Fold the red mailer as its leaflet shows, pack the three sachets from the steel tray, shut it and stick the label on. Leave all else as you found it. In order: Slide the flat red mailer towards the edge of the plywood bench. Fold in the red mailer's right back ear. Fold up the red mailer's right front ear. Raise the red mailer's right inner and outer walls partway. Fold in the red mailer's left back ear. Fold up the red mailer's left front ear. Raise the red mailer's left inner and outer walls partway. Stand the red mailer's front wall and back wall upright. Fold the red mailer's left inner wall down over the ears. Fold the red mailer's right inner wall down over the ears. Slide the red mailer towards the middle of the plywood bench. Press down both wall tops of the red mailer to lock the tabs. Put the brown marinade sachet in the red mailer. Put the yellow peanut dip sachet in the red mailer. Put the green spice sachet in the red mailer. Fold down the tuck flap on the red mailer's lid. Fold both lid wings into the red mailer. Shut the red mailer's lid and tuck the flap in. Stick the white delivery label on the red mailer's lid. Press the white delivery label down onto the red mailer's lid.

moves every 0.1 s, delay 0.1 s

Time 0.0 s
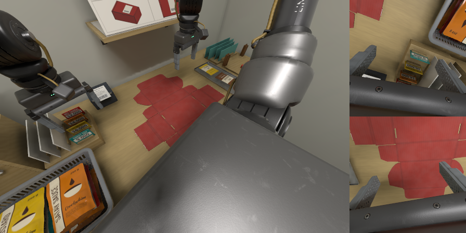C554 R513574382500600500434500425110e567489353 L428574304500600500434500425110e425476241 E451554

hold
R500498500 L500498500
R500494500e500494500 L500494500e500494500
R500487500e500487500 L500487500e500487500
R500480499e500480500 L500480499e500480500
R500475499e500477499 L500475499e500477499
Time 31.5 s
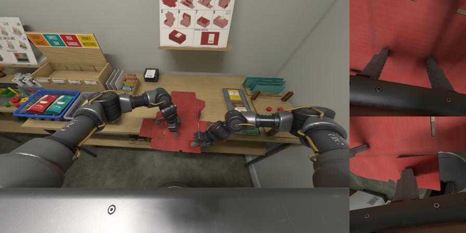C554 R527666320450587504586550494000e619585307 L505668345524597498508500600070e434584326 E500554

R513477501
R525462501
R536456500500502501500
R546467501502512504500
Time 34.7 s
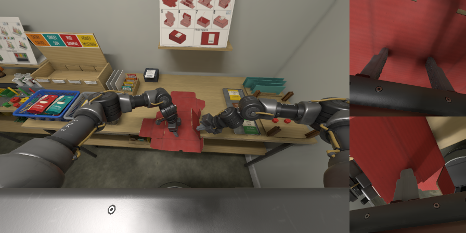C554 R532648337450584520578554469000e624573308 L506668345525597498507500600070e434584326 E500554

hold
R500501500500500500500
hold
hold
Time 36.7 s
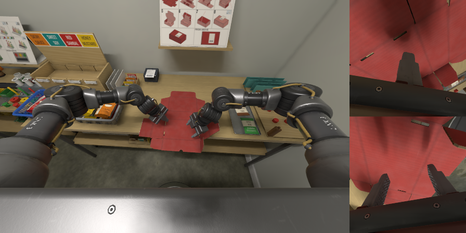C554 R523656339471595509521515403071e599574322 L485656360546587520567451556000e398575321 E500554

R493529511489522497500 L466493524525537492500
R497525505494513498500 L465496525525535493500
R500520501 L465508528523532494500
R501514500 L468521532519528495500
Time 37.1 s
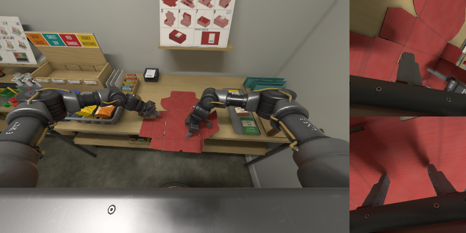C554 R521667343476597502493500400071e592580323 L472654370564574520576435500000e389574316 E500554

R501508500503500500500 L477528527512518497500
R501507500506500500500 L486526521
R501506500510500499500 L493518512
R501505500513500499500
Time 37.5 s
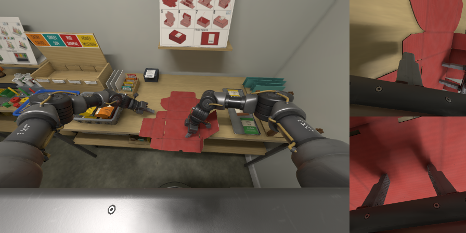C554 R520668344476597506493504400071e593581322 L463664381571569516570433474000e396580318 E500554

R501505500515500499500
R501505500516500499500 L501500501500500500500
R501505500513500499500
R501506501510500499500e503505497 L503501501
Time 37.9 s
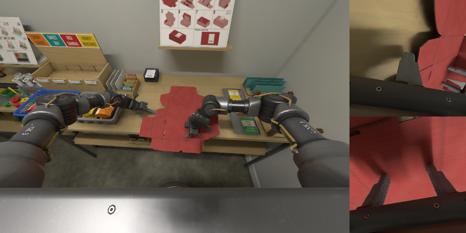C554 R520666344477594524493523403071e595583321 L463664381571569516570434474000e396580319 E500554

L514503500
L524502499
L520492498500499503500
L508480496500498506500e490477503
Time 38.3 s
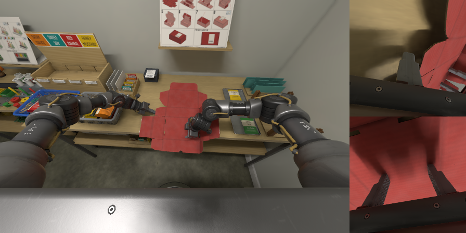C554 R521666343478593529493528404071e596582321 L469665380571569516570434474000e398580320 E500554

L505468493501497509500
L511465491500497510500
R501508502500500500500 L518470492499497511500
R501509502497500500500 L523479496496497512500
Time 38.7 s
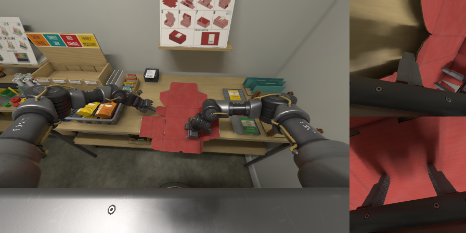C553 R521666344478593529493528404071e596582322 L472653377561577519579443477000e395568322 E500554

R501510502493500501500 L527491501492498509500
R501510502490500501500 L529500505488499506500
R501511502488500501500 L530509508487500504500
R501511501488500501500 L532516508487500502500
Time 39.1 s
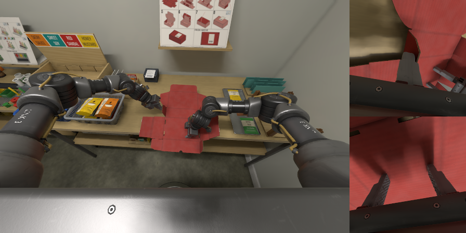C554 R520667344477596518492516402070e594581322 L482649377552585511585450485000e410564328 E500554

R501510501489500501500 L532523507487500501500
R501510500491500500500 L531528505489500501500
R501509500495500500500 L527527503493500501500
L521526500
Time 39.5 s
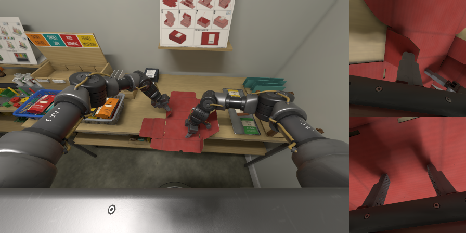C554 R520668344476597502492500400070e591581323 L495658379550587497586450493000e435571330 E500554

L513522500
L507519501
L503512502
hold
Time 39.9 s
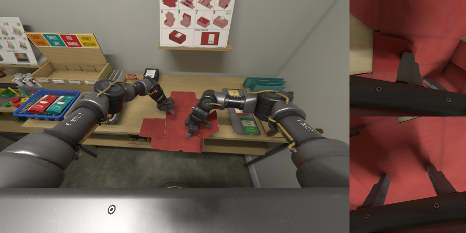C554 R521668344476597502492500400070e592581323 L500666379550587496586450494000e443576329 E500554

hold
L494498491
L485490479
L472483462500500498500
